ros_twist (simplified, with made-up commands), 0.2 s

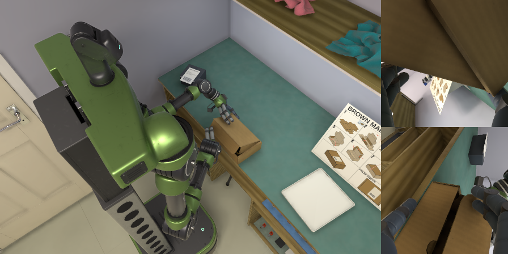R 396 56 831, 50 72 -48, 19 45 87, 84, tips 0 -52 145, 12 48 147, -12 50 147. L 548 64 853, 4 -92 -40, 67 32 -67, 107, tips 0 62 146, 12 -63 146, -12 -62 147. Base. Camera -48 -636 2121, 25 52 -82, 82 -57 -11

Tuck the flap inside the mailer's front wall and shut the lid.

right_twist: {linear: {x: 0.038, y: 0.001, z: -0.005}, angular: {x: -0.11, y: 0.47, z: -0.23}}
right_gripper: {position: 0.080}
right_thumb: {thumb_x: 0.000, thumb_y: 0.000, thumb_z: 0.000}
right_index: {index_x: 0.000, index_y: 0.000, index_z: 0.000}
right_middle: {middle_x: 0.000, middle_y: 0.000, middle_z: 0.000}
left_twist: {linear: {x: 0.002, y: 0.002, z: 0.002}, angular: {x: 0.00, y: 0.03, z: 0.03}}
left_gripper: {position: 0.106}
left_thumb: {thumb_x: 0.000, thumb_y: 0.000, thumb_z: 0.000}
left_index: {index_x: 0.000, index_y: 0.000, index_z: 0.000}
left_middle: {middle_x: 0.000, middle_y: 0.000, middle_z: 0.000}
cmd_vel: {linear: {x: 0.000, y: 0.000}, angular: {z: 0.00}}
